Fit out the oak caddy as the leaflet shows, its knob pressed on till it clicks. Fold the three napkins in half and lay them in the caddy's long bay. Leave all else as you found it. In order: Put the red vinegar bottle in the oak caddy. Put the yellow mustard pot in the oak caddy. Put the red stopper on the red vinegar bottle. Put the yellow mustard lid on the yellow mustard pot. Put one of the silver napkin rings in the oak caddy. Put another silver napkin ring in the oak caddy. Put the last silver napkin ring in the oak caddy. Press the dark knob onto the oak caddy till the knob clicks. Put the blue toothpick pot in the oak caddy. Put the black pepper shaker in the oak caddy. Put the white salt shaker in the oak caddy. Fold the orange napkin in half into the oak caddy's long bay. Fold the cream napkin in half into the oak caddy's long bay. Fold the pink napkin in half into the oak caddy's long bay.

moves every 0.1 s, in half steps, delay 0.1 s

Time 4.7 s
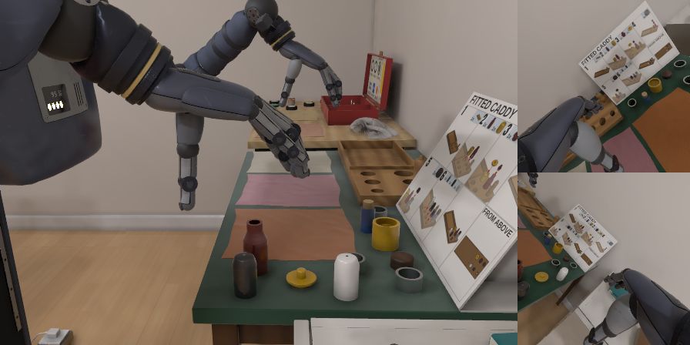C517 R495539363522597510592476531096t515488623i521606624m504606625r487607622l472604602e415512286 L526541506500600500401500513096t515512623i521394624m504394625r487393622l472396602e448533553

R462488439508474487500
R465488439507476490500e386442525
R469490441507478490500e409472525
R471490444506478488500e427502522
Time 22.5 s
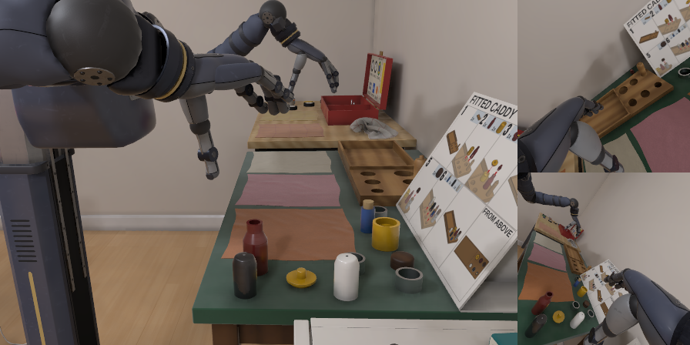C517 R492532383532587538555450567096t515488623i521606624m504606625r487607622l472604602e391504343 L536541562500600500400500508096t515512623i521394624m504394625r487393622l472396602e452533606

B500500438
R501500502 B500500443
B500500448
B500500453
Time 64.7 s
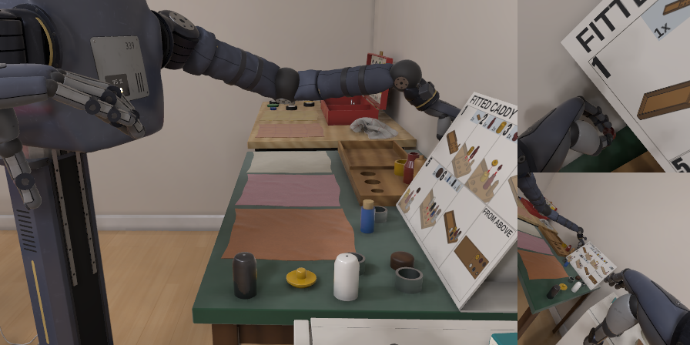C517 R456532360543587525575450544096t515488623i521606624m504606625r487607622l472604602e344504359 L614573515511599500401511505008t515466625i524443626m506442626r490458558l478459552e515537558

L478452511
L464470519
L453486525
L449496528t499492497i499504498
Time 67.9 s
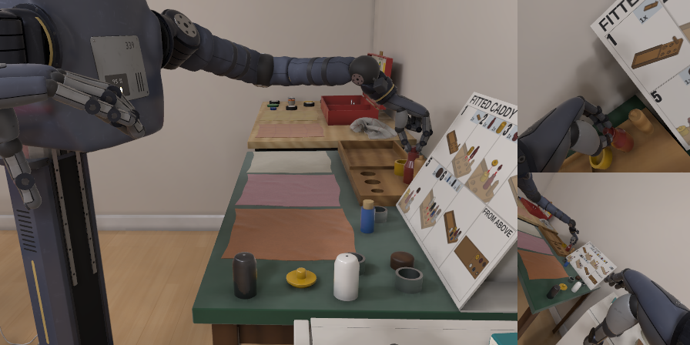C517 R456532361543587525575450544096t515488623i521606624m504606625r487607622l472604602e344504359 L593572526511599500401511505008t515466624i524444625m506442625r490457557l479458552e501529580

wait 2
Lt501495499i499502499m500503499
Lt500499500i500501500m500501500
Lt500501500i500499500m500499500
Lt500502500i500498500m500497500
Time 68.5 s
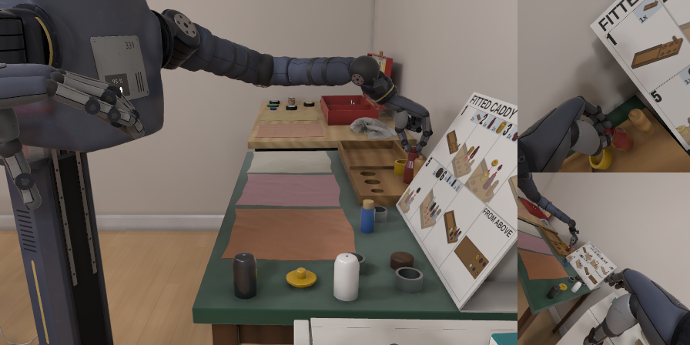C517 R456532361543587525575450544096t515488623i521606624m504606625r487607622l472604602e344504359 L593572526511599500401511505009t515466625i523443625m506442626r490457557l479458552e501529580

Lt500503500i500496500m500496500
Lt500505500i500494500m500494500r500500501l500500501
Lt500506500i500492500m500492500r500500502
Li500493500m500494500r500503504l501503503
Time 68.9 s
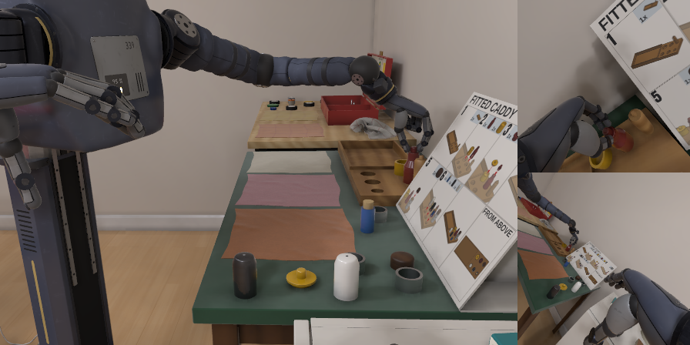C517 R456532361543587525575450544096t515488623i521606624m504606625r487607622l472604602e344504359 L593572526511599500401511505016t515469625i524439625m506438626r490457558l478458552e501529580

Lr500503504l500501503
Lr500501502l500501502
Lr500500502l500500502
Lr500500502
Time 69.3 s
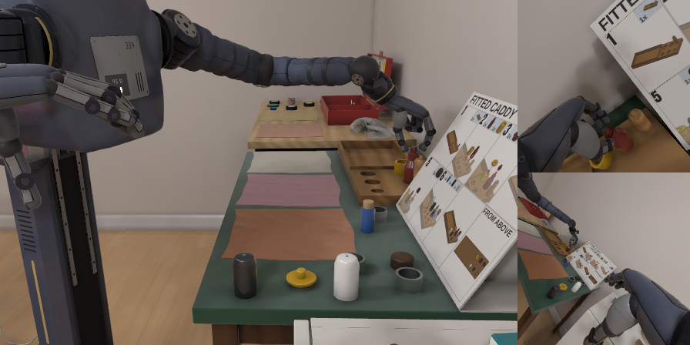C517 R456532361543587525575450544096t515488623i521606624m504606625r487607622l472604602e344504359 L593572526511599500401511505027t515474625i524432625m506432626r490460562l478460556e501529580

Lr500501503l500500502
Lr500500502l500500502
Lr500500502
hold
Ll500500501
L500496500
L500490500
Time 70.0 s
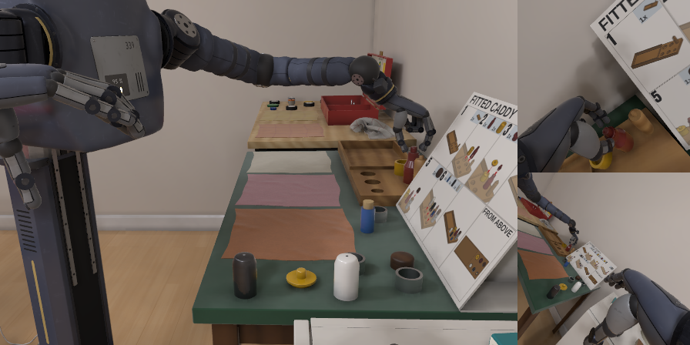C517 R456532361543587525575450544096t515488623i521606624m504606625r487607622l472604602e344504359 L593572526511599500401511505027t515474625i524432625m506432626r490460566l478460559e501529580

L500482500l501501501
L500476500
L500474500
L500476500
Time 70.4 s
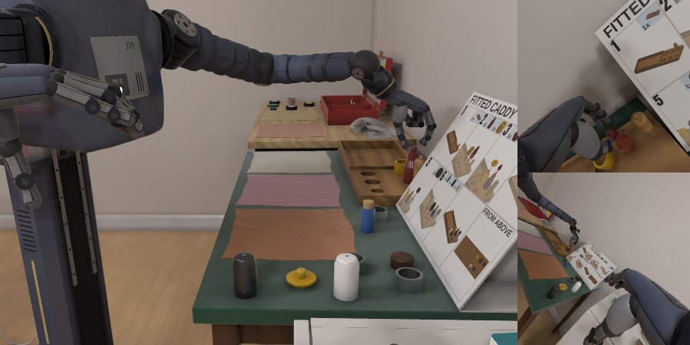C517 R456532361543587525575450544096t515488623i521606624m504606625r487607622l472604602e344504359 L593568526511599500401511505027t515474625i524432625m506432626r490460566l479461560e501528580

L500482500
L500488500
hold
hold
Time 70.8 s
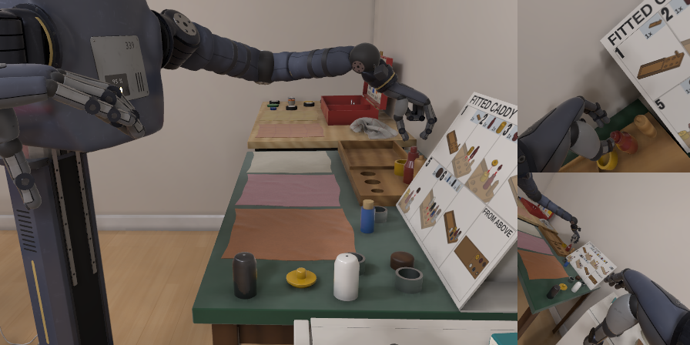C517 R456532361543587525575450544096t515488623i521606624m504606625r487607622l472604602e344504359 L593565526511599500401511505027t515474625i524432625m506432626r490460566l479461560e501527580

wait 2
L496500498
L491500494
L480498487501500502500
L473496480500502503500
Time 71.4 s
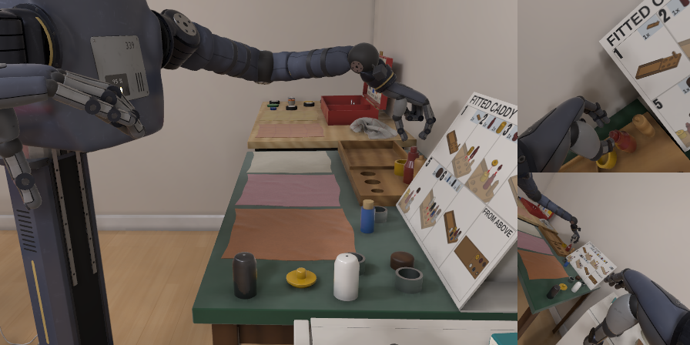C517 R456532361543587525575450544096t515488623i521606624m504606625r487607622l472604602e344504359 L591565525511599500401511505027t515474625i524432625m506432626r490460566l479461560e501527580

L463496473500504503500
L454494465501504504500
L445494459501504504500
L440494452501506504500
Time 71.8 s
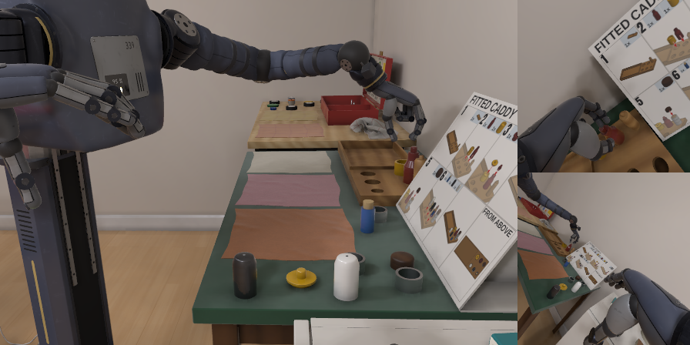C517 R456532361543587525575450544096t515488623i521606624m504606625r487607622l472604602e344504359 L582564519509600500401509507027t515474625i524432625m506432626r490460566l479461560e500526581

L436496450499506506500
L438498446500506507500
L441498444500506507500
L444498442501506504500
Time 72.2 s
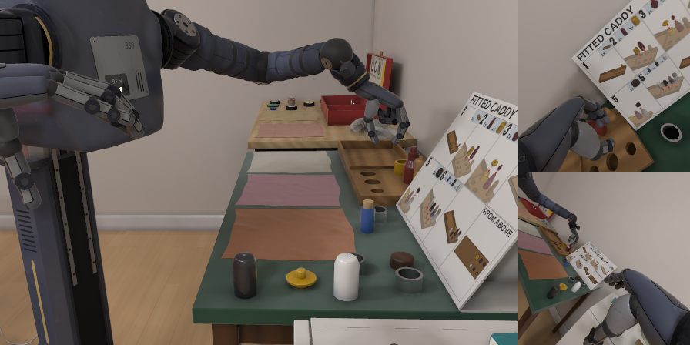C517 R456532361543587525575450544096t515488623i521606624m504606625r487607622l472604602e344504359 L569563508505600500401505512027t515474625i524432625m506432626r490460566l479461560e500527581

L446502440500506503500
L448504436500506503500
L451506434501506502500e526530458
L454508432501508502500e528530454
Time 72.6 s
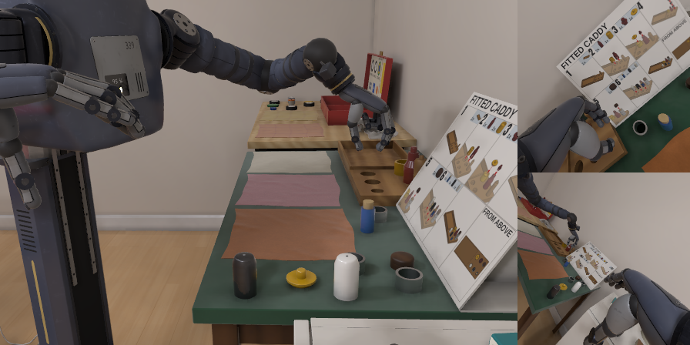C517 R456532361543587525575450544096t515488623i521606624m504606625r487607622l472604602e344504359 L557564495503600499401503516027t515474625i524432625m506432626r490460566l479461560e504533575

L456508431501508502500
L459510431498506501500
L459510431498506501500
L458510429501506502500
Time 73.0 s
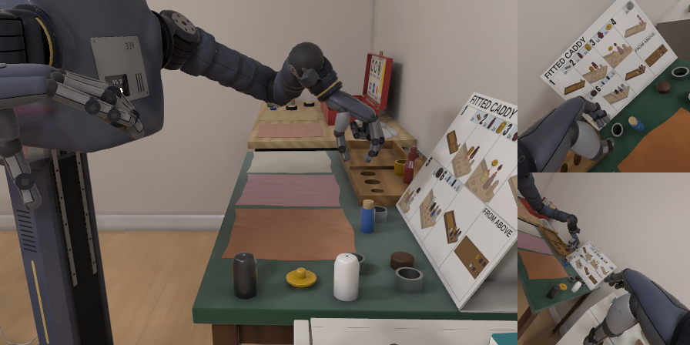C517 R456532360543587525575450544096t515488623i521606624m504606625r487607622l472604602e344504359 L548566480502600499402503521027t515474625i524432625m506432626r490460566l479461560e510540564

L458508429501508502500
L458510429500508500500
L459510431500506500500
L457510432501506502500e513520430
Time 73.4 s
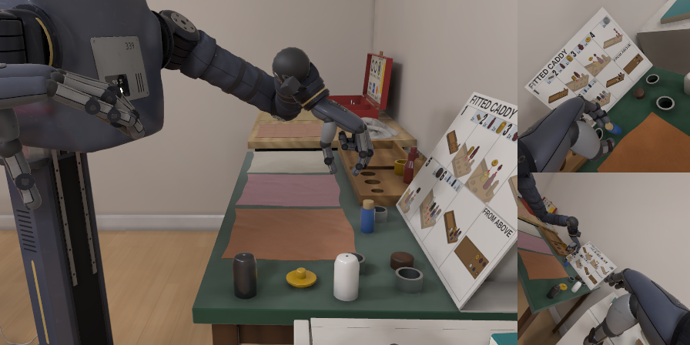C517 R456532360543587525575450544096t515488623i521606624m504606625r487607622l472604602e344504359 L539568464502600500403502526027t515474625i524432625m506432626r490460566l479461560e514547549

L457510432500506503500e510516430
L458510429498506501500e506516428
L458510429500508500500
L459508431501508502500
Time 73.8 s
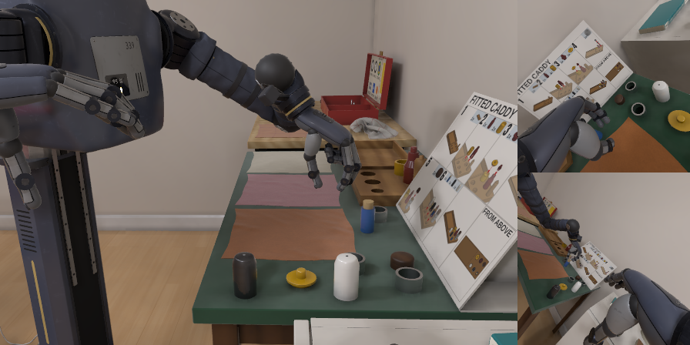C517 R456532360543587525575450544096t515488623i521606624m504606625r487607622l472604602e344504359 L530570449501600500405501530027t515474625i524432625m506432626r490460566l479461560e517552534

L459510431501506502500
L457510432500506500500
L459512431498506501500
L460520433498506501500
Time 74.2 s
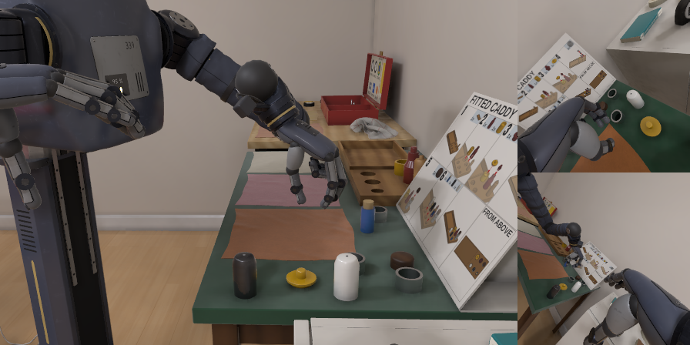C517 R456532360543587525575450544096t515488623i521606624m504606625r487607622l472604602e344504359 L521572434500600500406500535027t515474625i524432625m506432626r490460566l479461560e516555517

L469536441500506500500e487510452
L479552451500504500500e485512469
L491558464e484516485
L498558477
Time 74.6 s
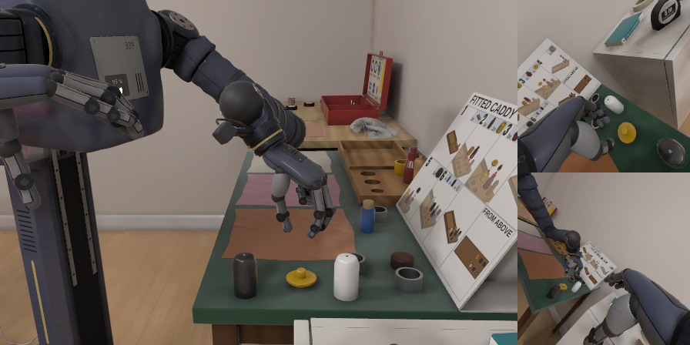C517 R456532360543587525575450544096t515488623i521606624m504606625r487607622l472604602e344504359 L515581422500600501408500538027t515474625i524432625m506432626r490460566l479461560e513557507

L500550487
L500538490
L500526493
L500514497
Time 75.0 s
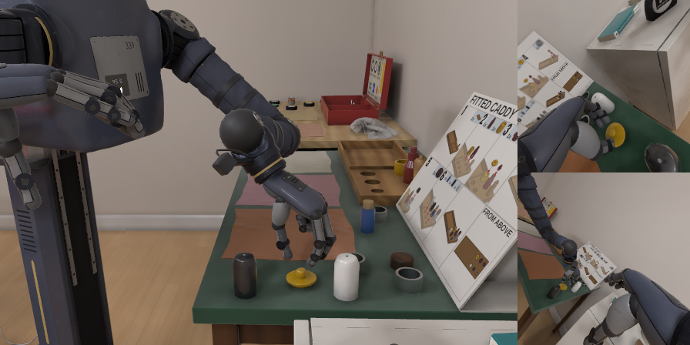C517 R456532360543587525575450544096t515488623i521606624m504606625r487607622l472604602e344504359 L515591419500600500408500538027t515474625i524432625m506432626r490460566l479461560e510560506

L500506500
hold
hold
hold
hold
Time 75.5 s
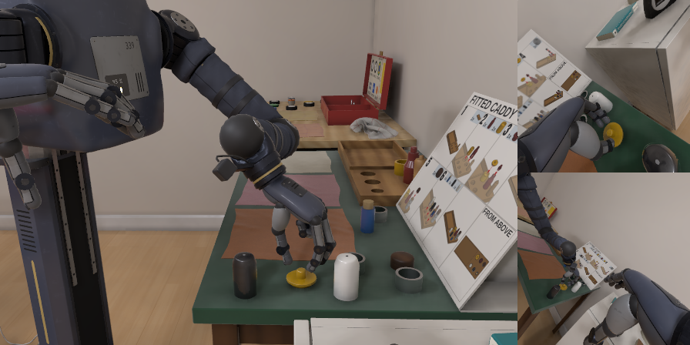C517 R456532360543587525575450544096t515488623i521606624m504606625r487607622l472604602e344504359 L515592419500600500408500538027t515474625i524432625m506432626r490460566l479461560e509561506

L500500500
L501504502
L501508502
L501510502
L501510502
L501510502
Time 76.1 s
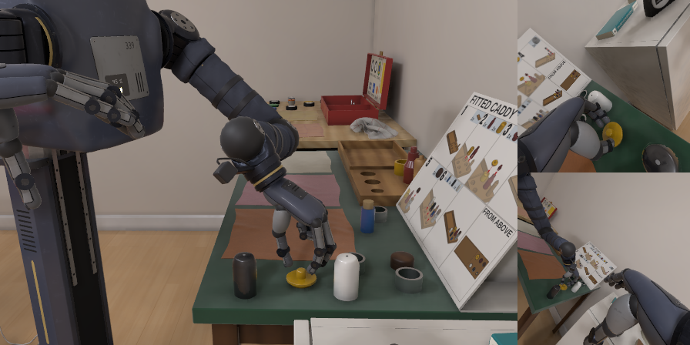C517 R456532360543587525575450544096t515488623i521606624m504606625r487607622l472604602e344504359 L515593419500600500408500538027t515474625i524432625m506432626r490460566l479461560e509562506

L500510500
L500510500
hold
L500504500
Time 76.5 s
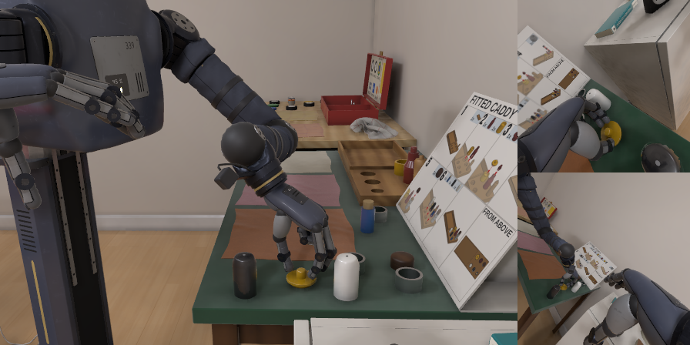C517 R456532360543587525575450544096t515488623i521606624m504606625r487607622l472604602e344504359 L516595419500600500408500538027t515474625i524432625m506432626r490460566l479461560e508562507

hold
hold
hold
Lt500494500i500504500m500506500
hold
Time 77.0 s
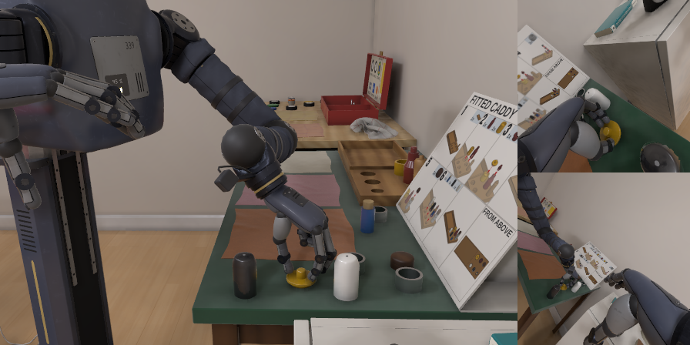C517 R456532360543587525575450544096t515488623i521606624m504606625r487607622l472604602e344504359 L516596419500600500408500538027t515474625i524432625m506432626r490460566l479461560e508563507

Li500504500m500506499
Lt500495500i500505500m500506499
Lt500495500m500506500
Lt500495500i500505500
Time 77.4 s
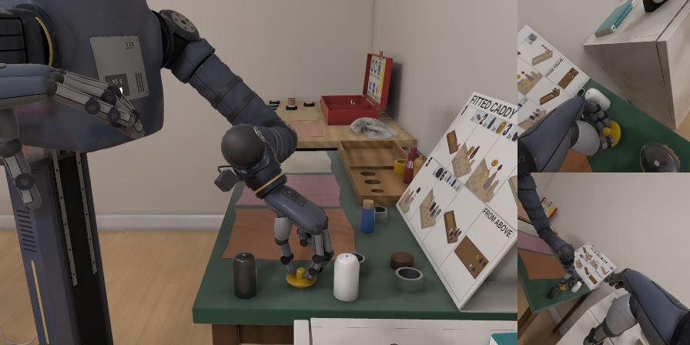C517 R456532360543587525575450544096t515488623i521606624m504606625r487607622l472604602e344504359 L516596419500600500408500538013t515467625i524438625m506440625r490460566l479461560e508563507

Lt500500499i500505500m499500500
Lt500500499i500505500m500499499
Li500505500
Lt500495499i500501499m500503499
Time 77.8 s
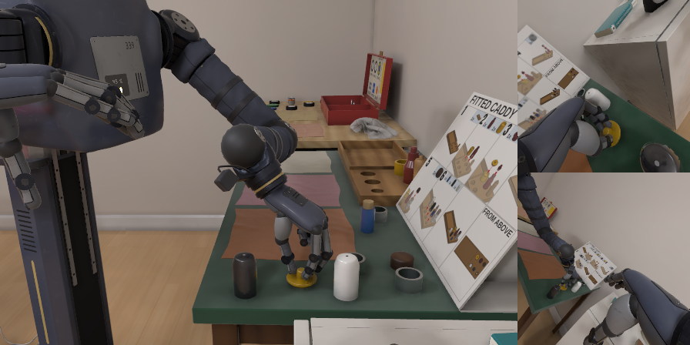C517 R456532360543587525575450544096t515488623i521606624m504606625r487607622l472604602e344504359 L516596419500600500408500538011t515467624i524443626m506441625r490460566l479461560e508562507

Lt501491498i499501499m500505499r500499498l500499498
Lt501492498i499500499m500504499r500500497l500500497
Lt501492498i499502499
Lt501492498i499504499m500504498r500500497l501500497
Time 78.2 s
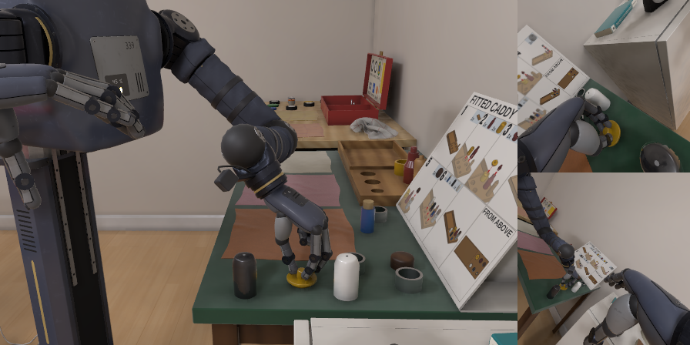C517 R456532360543587525575450544096t515488623i521606624m504606625r487607622l472604602e344504359 L516596419500600500408500538008t515465624i524443625m506441625r490460564l479461558e508563507

Lr500500497
Lr500500497l501499498
Lr500500497l500500498
L500498500
L498494501r500499498l500500498
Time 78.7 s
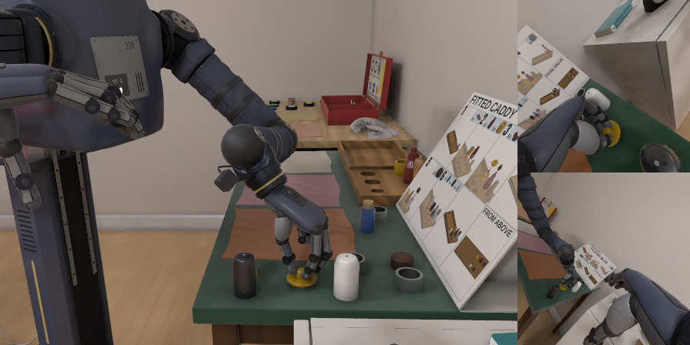C517 R456532360543587525575450544096t515488623i521606624m504606625r487607622l472604602e344504359 L516596419500600500408500538008t515465624i523443625m507442625r491460560l479460554e508563507

L498486501
L498476501
L498464501t500492498r499499499l500499499
L498452501e516482491
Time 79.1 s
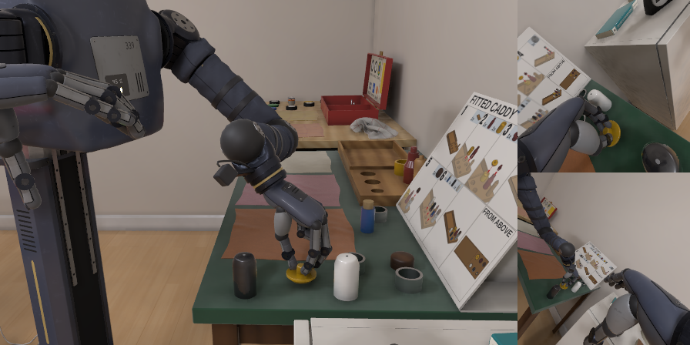C517 R456532360543587525575450544096t515488623i521606624m504606625r487607622l472604602e344504359 L515593419500600500408500538008t515465624i523443625m507442625r491459558l479460553e509562507

L497442502e518476487
L499432506m499505498r500499499l500499499e519474486
L501428514e530462493
L509436533501498502500e535458514
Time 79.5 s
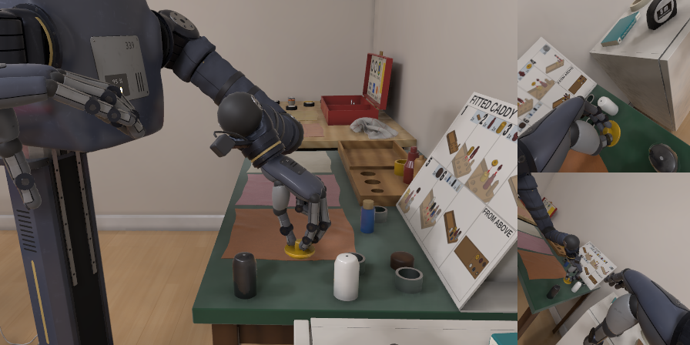C517 R456532360543587525575450544096t515488623i521606624m504606625r487607622l472604602e344504359 L515581420500600500408500538008t515465624i523443625m506441625r490458557l478459552e512557504

L519454553501496502500r500499500e529470536
L526474565500494500500r500499499e519486556
L531488572500494500500
L530496575501494502500
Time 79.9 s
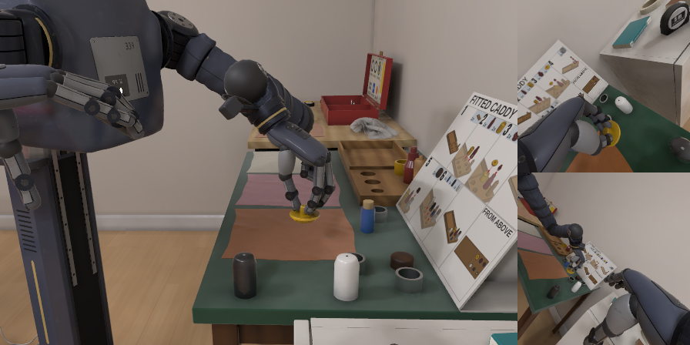C517 R456532360543587525575450544096t515488623i521606624m504606625r487607622l472604602e344504359 L518571430500600500407500536008t515465624i523443625m506442625r490457556l478459551e518551511

L530498575500494500500
L532498573500494500500
L532498573500494500500
L532498573502494499500e497482580
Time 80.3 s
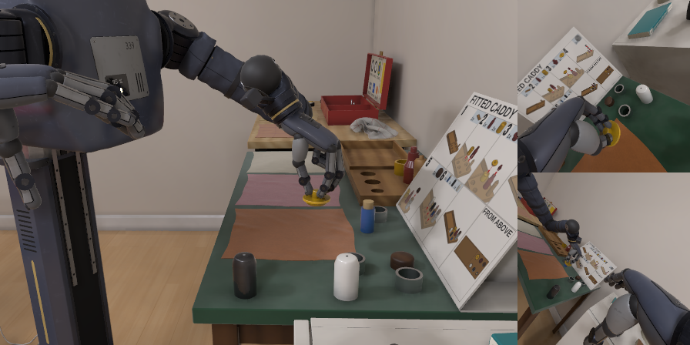C517 R456532360543587525575450544096t515488623i521606624m504606625r487607622l472604602e344504359 L525570446500600500405500532008t515465624i523443625m506442625r490457556l478459551e518551528

L530498575502494499500
L530498575501494502500
L530498575501494502500
L532496573500494500500
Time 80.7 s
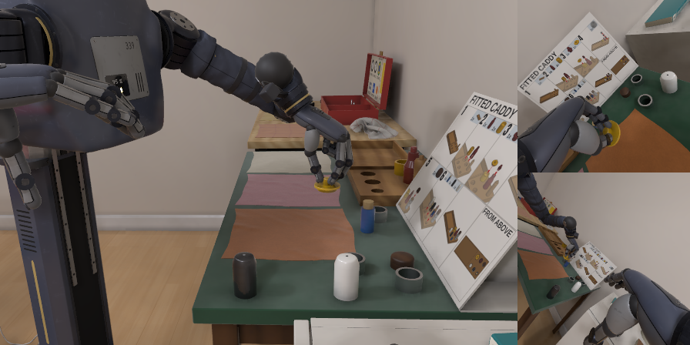C517 R456532360543587525575450544096t515488623i521606624m504606625r487607622l472604602e344504359 L531570462500600500404500527008t515465624i523443625m506442625r490457556l478459551e516547545

L532498573500494500500
L530498575500494500500
L530498575500494500500
L529498573500494500500
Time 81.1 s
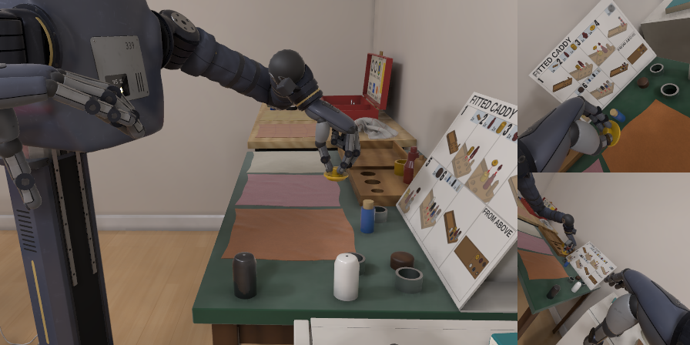C517 R456532360543587525575450544096t515488623i521606624m504606625r487607622l472604602e344504359 L538569478499600500403499523008t515465624i523443625m506442625r490457556l478459551e511541562

L531498572500494500500
L532496573500494500500
L533496575502494499500
L530496575500494500500
